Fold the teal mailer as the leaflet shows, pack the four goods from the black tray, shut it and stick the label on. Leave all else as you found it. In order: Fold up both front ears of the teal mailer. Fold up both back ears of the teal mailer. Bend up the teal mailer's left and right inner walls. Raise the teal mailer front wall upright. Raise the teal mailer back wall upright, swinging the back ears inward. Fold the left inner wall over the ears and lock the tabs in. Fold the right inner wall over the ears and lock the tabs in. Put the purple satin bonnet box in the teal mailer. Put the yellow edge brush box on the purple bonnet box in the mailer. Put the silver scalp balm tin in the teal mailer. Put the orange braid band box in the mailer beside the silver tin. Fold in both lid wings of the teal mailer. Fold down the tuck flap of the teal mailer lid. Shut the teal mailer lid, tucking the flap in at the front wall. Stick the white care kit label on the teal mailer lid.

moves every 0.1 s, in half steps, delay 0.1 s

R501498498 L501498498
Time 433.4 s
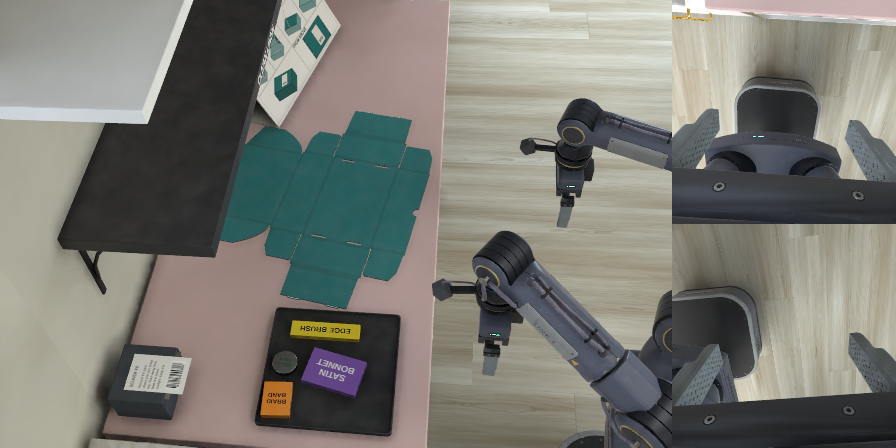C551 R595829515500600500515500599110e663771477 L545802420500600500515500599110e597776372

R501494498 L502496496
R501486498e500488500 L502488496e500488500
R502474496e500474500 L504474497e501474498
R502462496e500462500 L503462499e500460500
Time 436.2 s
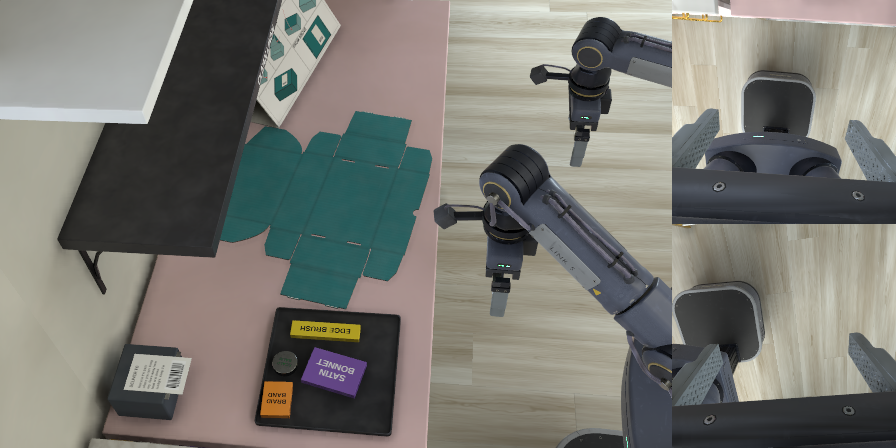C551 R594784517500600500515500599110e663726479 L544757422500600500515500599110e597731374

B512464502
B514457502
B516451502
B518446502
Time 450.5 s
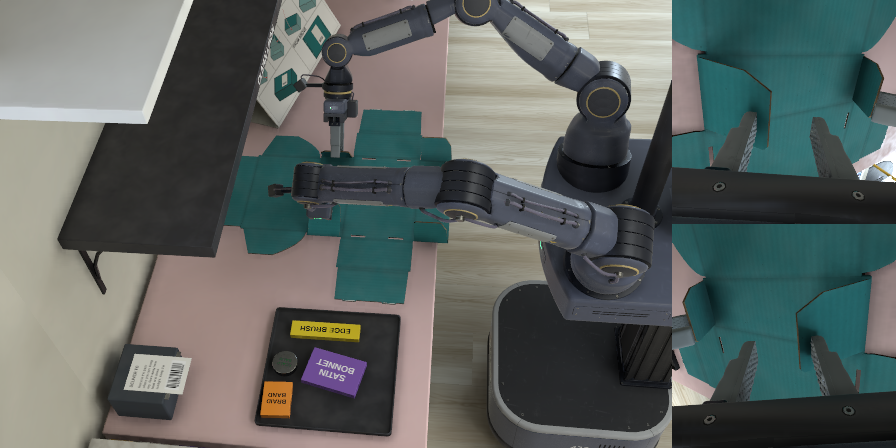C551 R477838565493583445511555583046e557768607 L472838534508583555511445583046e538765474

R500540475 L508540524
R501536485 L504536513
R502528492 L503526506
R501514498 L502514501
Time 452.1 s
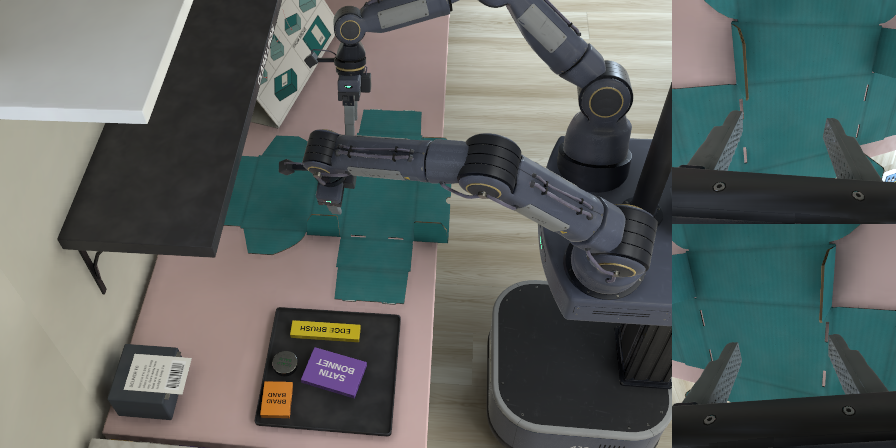C551 R488823576496594465507535594083e565754604 L480823521505594534519465592077e548752475

R569506592519494499500e551472531 L541506391482506504500
R568512590520494497500e549476528 L540512392480506503500
R570522586522494498500 L540522397480504503500
R562546571522496498500 L536546413479504505500
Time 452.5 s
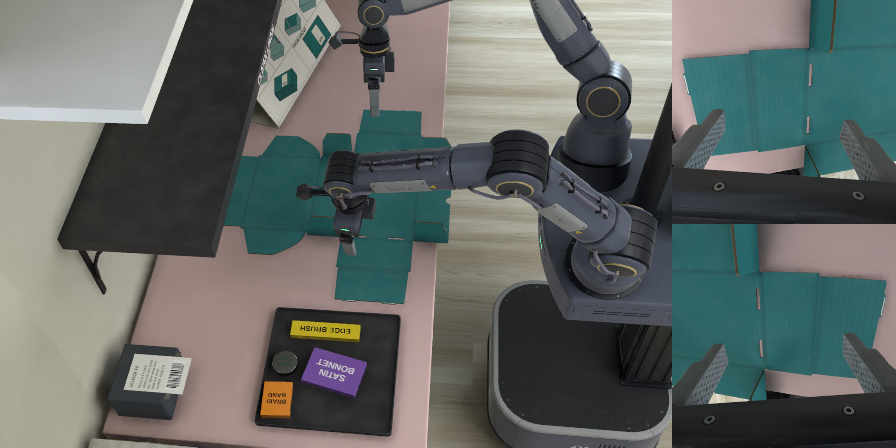C551 R502825595498598478503522598100e577747610 L489825499504598521523479595100e557742466

R551572554522496498500 L533572433479504505500
R533580531520496497500 L524580458480504503500
R523572517519496499500 L517572477482504504500
R512540504512496499500 L509540491487504502500
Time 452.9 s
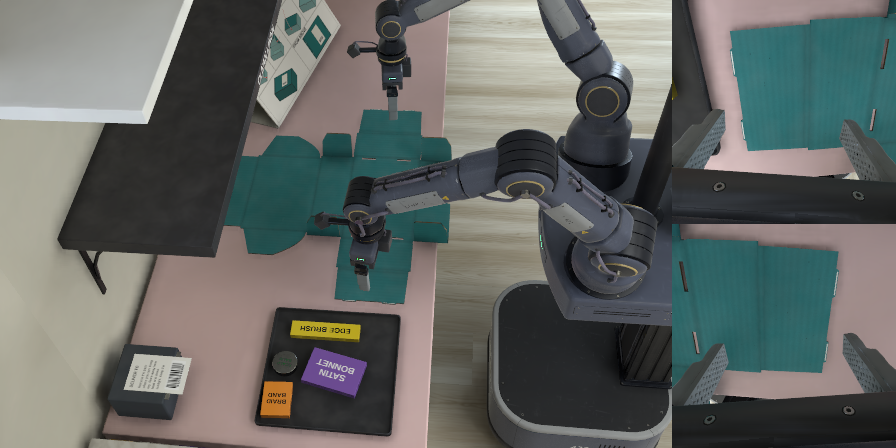C551 R511839605500600493501507600100e581745612 L495839486501600507526493596100e560740464

L505512498495502502500
hold
hold
R500530500 L501528498
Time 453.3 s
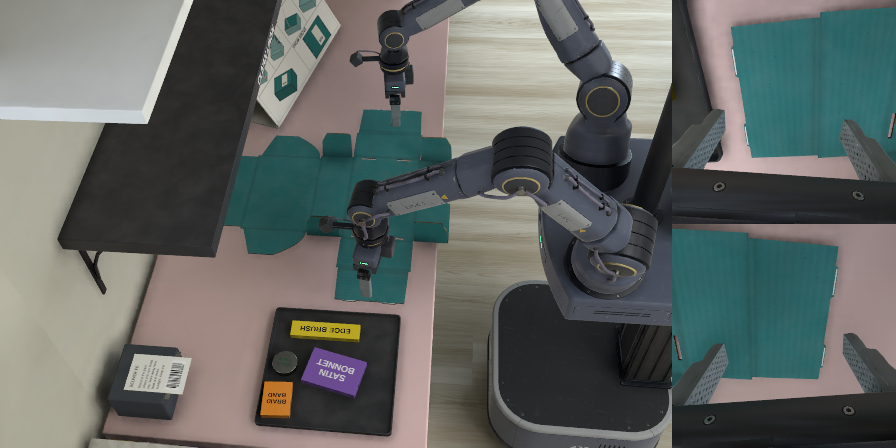C551 R511843606500600496499504600100e580745611 L495843486500600503527497596100e559741466

R502560501 L501558498
R504564500 L501562498
R504540497 L502542501
R501516489 L504518509
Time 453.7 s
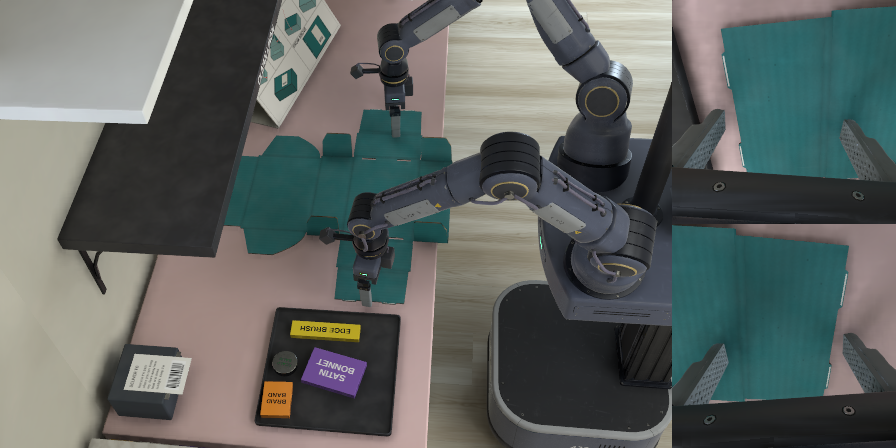C551 R511853606500600496499504600100e576749612 L495853486501600503527497596100e554744467

R499504481 L505502516
R499494481 L505492516
R501486489498502504500 L503486508503500504500
R500482491498502521500 L503482508509500518500
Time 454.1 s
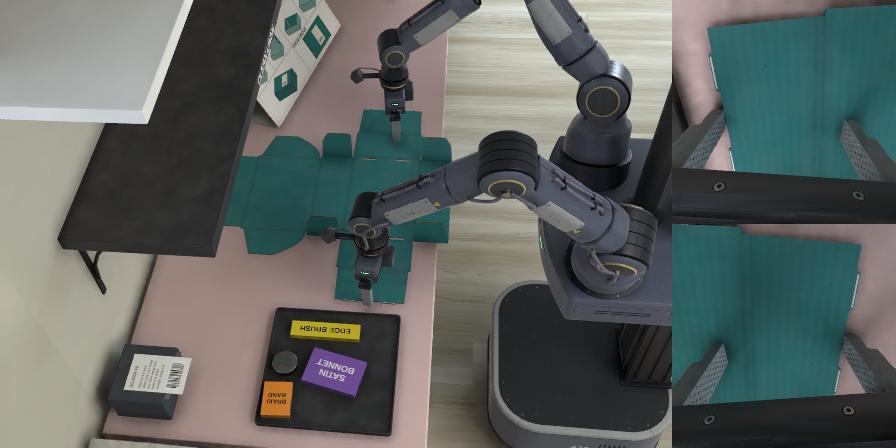C551 R511854604500600497500503600102e575749611 L495853487500600502527498596101e554745469

R500484491497502539500 L503484508513500536500
R498486490499502549500 L503486508516496547500
R496486491498508551500 L499486511518492548500
R488478489489522542500 L491478513522478536500
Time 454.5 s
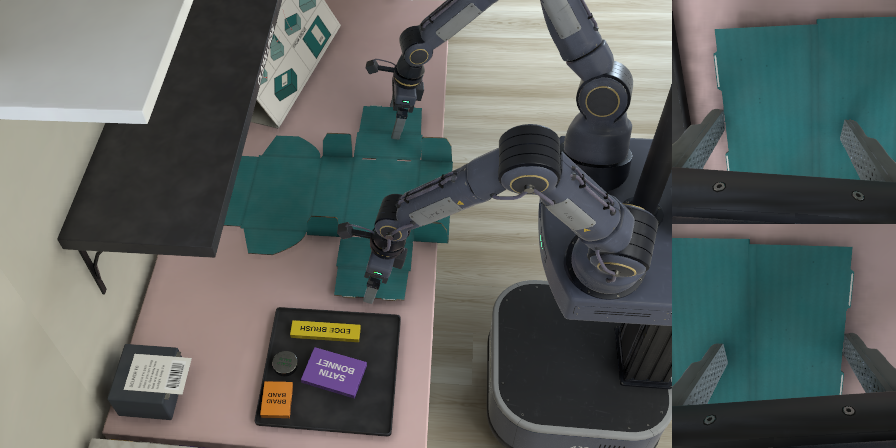C551 R511851604473596498502503600102e584743612 L495851488475596510525497597101e561739466

R481466488482534527500 L484466517526466520500
R482454486475526509500 L488454519527472500500
R490444481468512497500 L497444519529488488500
R496432473463500489500 L502430526533500481500
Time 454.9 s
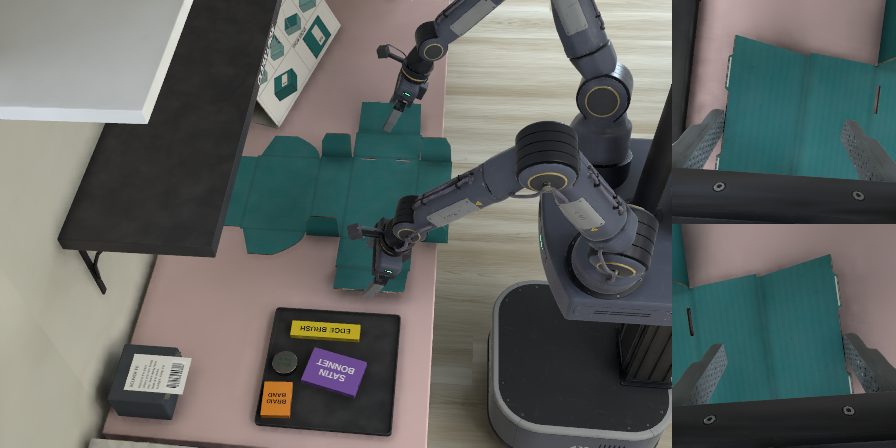C551 R508844603459591492519517597102e590739611 L493844490463591518507483598101e567735463

R496420464462496487500 L507420535534504477500
R495412450463492485500 L509414548531508476500
R493412440465490484497 L512412556529510475497
R492418428468488483500e487512507 L514416568525512475500
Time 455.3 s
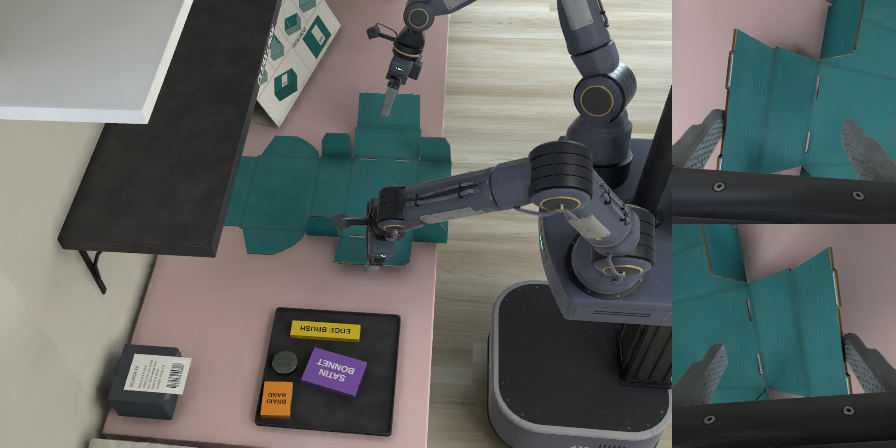C551 R507828595469590469519538590101e595740617 L494828497478590538506462592100e570735453

R493428422474486484476e476514503 L517428575519514476476
R497448424479482484500 L519448575516518479500
R496464426482480486461 L519466571514520482469
R497482428486482488500 L516484569510518485500
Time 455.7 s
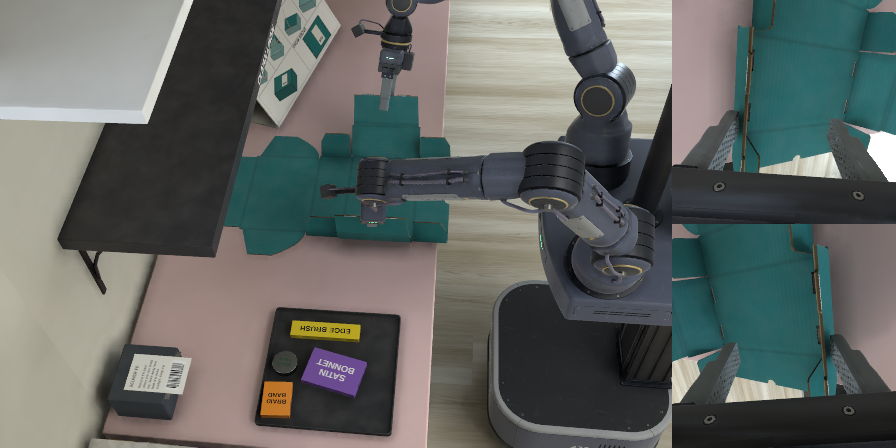C551 R506815580484586451515551585071e591742617 L497815512497586551508449586070e568736454

R495492432489486492500 L513494566508514489500
R497500458491494495500 L510500541505508494500
R499500484
hold
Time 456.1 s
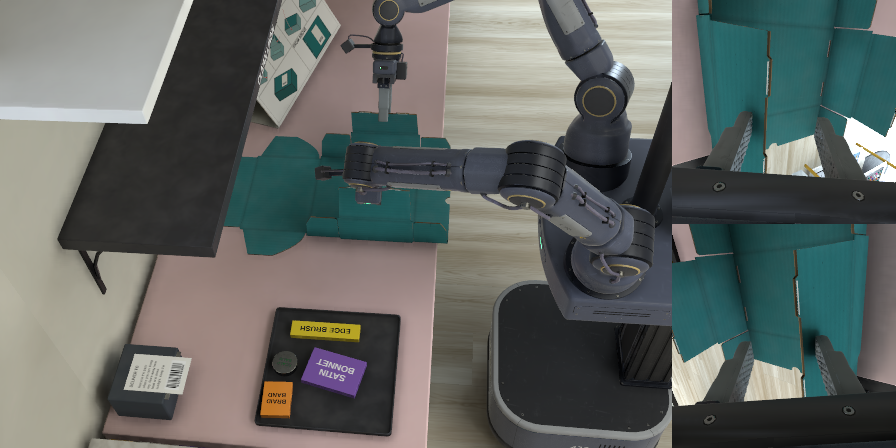C551 R505814569493583444512556582054e584745616 L498814523508583555511445582054e562740459

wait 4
L501500498
hold
hold
hold
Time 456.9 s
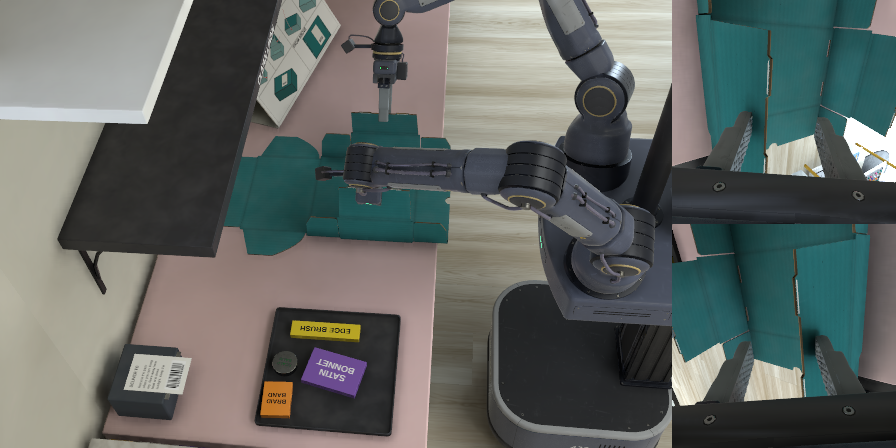C551 R505814569492583444512556582054e584745616 L498814523507583555511444582054e561740458

R502474496 L504472502500500500482
R499454493502496501500 L509450505500502500500
R490452481506484505500 L527452509495514509500
R477468470510470507500 L544472514490528515500
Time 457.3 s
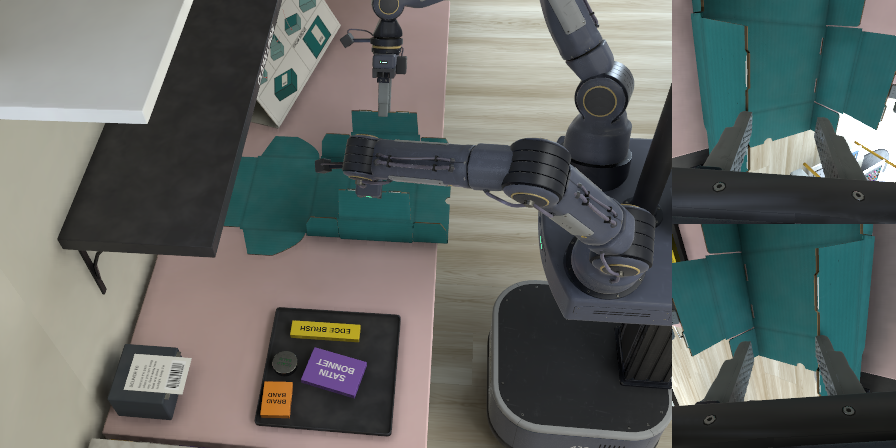C551 R504808568493583445510555583054e585744615 L499808523508583555513445582049e563739459

R466492462515458510500 L557496516484540521500
R460510461517454511540 L562514515482546522500
R460520459516452513540 L563522513481548524500
R462522460516452513540 L563524513483546525500
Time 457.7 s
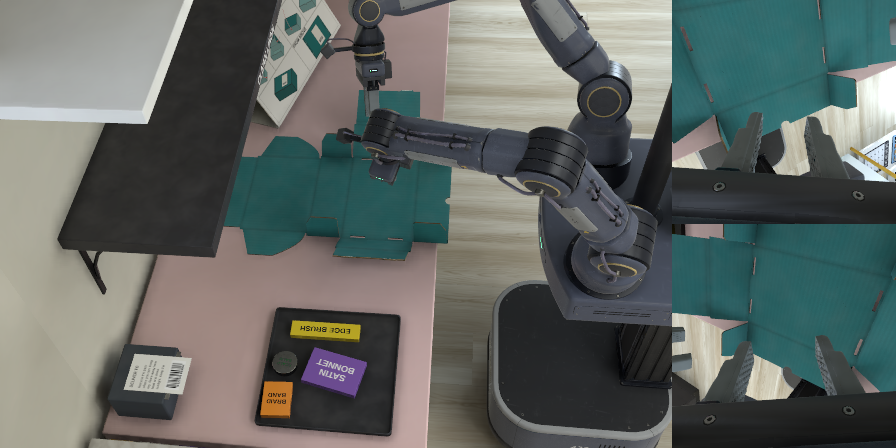C551 R497807561502588453481547586054e574749609 L511808527509590542543458580036e568735460

R466526462518452514540 L563524513483546525500
R467530465518452514540 L561524514483546525500
R471536469516454513533 L558526514483546523500
R475544471516454513500 L556532514482546522500
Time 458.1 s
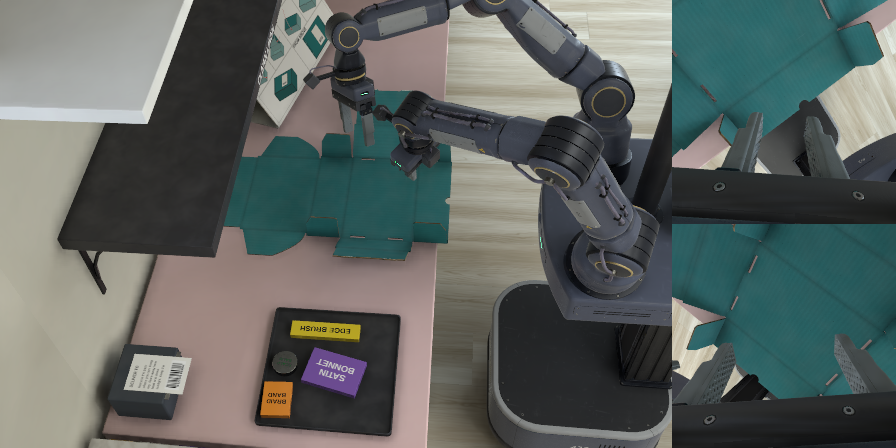C551 R490813553508593465448534578093e561756599 L523813530504596528573478564036e574731462

R481550476518452514500 L552540513481546524500
R487552482518452514500 L542546515483546525500
R490554484516454513500 L532554512483546523500
R492556485516452513500 L526560511483546523500
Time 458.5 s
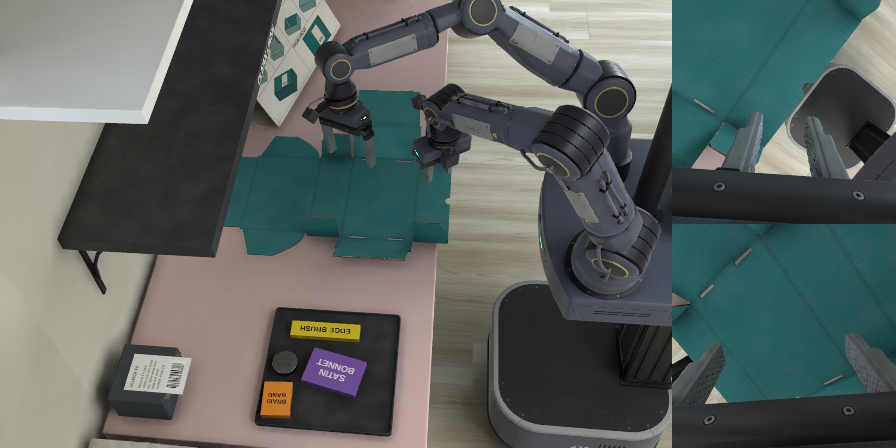C551 R486824548509598480421519559105e554762590 L532822533495599515593499537036e576730466

R491556486516454513500 L519562510483544525500
R492556485518452514500 L517562511483546525500
R493556487518454514500 L515560510483544523500
R493550487516456513500 L515556510484542521500
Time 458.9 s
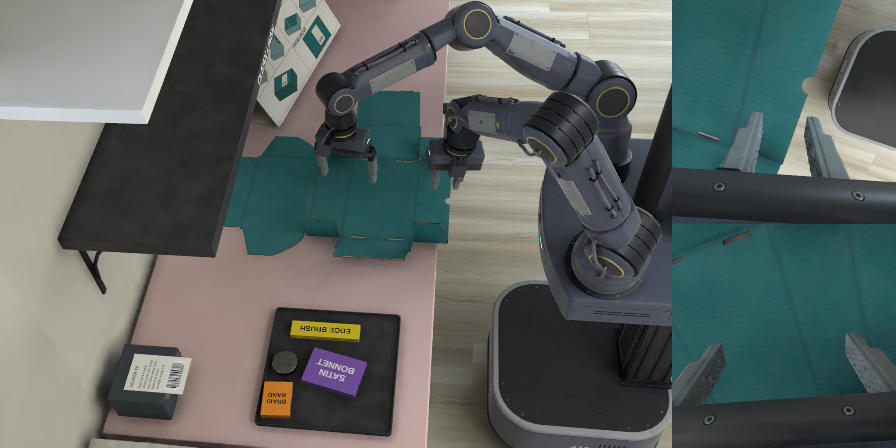C551 R483836545504600494405506530105e551766584 L536836535482598506598518504036e574731474

R496532491510472507500e490518493 L512536506490528515500
R499512497e494512499
L501500498499500502500
R503498499500500500500
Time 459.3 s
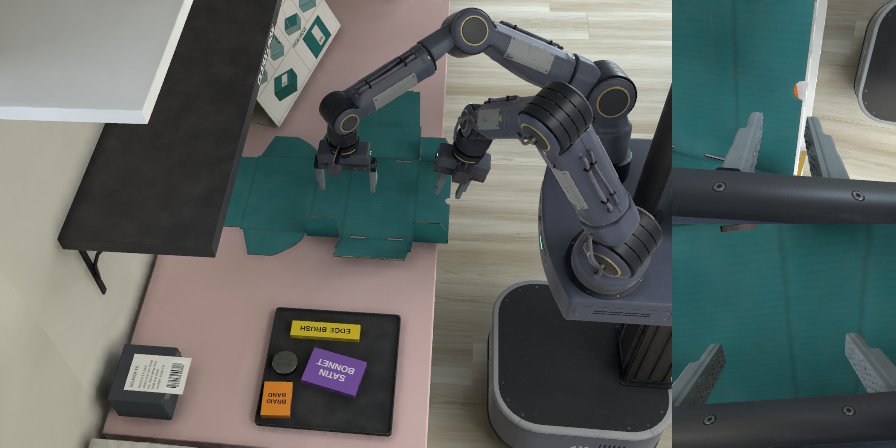C551 R482842544500600500401500514105e549768582 L538842537474597504596526487036e573731481

hold
R503504499 L501504498
R501536498 L501528498
R501568498 L500554500
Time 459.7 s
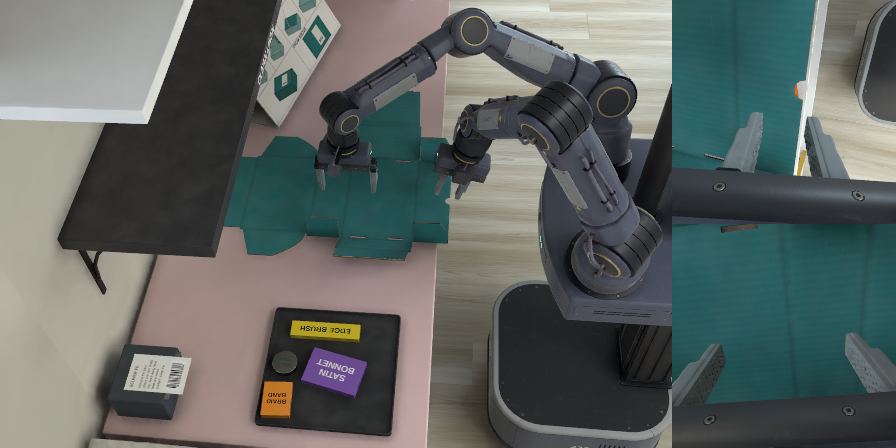C551 R483843544500600500401500513105e549768582 L537843536474597504596526487036e573732481

R501570498 L500560500
R501546498 L498548499
R501518498 L492524498
L484508501
